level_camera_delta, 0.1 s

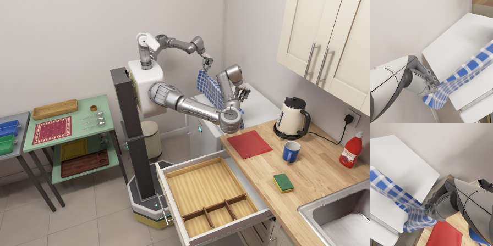R 295 874 1339, -19 98 -10, 89 22 40, 0, tips 17 40 134, 25 52 135, 8 51 135, -11 47 60. L 116 875 1806, -21 98 -7, -93 -22 -29, 0, tips 17 -41 135, 27 -53 135, 4 -51 135, -11 -46 61. Base. Camera 1955, -3 61 79, 100 6 0

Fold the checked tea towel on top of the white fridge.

R512527505501500499500t503522492i497489495m497490495r500500500 L513527505500500498500t503475490i495512495m502509495r500500500
